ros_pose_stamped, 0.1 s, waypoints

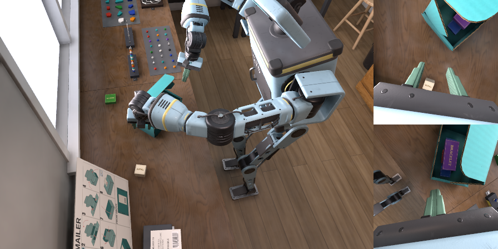R 403 -145 184, 26 16 -95, 93 -32 20, 0. L 630 92 176, 6 -19 -98, -98 16 -9, 50. Base. Camera 599 837 1252, -12 -55 -82, -98 18 3
right_pose: {position: {x: 0.4035, y: -0.1449, z: 0.1838}, orientation: {x: 0.797, y: 0.584, z: 0.152, w: 0.012}}
right_gripper: {position: 0.0000}
left_pose: {position: {x: 0.6304, y: 0.0922, z: 0.1762}, orientation: {x: 0.642, y: -0.760, z: 0.092, w: 0.036}}
left_gripper: {position: 0.0505}
base: {forward: 0.0000, left: 0.0000, turn_left: 0.000}

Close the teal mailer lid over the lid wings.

right_pose: {position: {x: 0.4323, y: -0.2110, z: 0.1638}, orientation: {x: 0.839, y: 0.523, z: 0.149, w: -0.012}}
right_gripper: {position: 0.0014}
left_pose: {position: {x: 0.6309, y: 0.0914, z: 0.1763}, orientation: {x: 0.643, y: -0.760, z: 0.090, w: 0.036}}
base: {forward: 0.0008, left: -0.0001, turn_left: 0.000}
